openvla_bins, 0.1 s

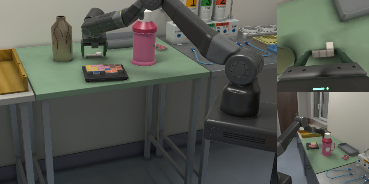R -217 -190 2061, -10 63 77, 98 -5 17, 93. Base. Camera 680, 2 -92 -40

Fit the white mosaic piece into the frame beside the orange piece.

128 128 128 128 128 127 152 128 128 128
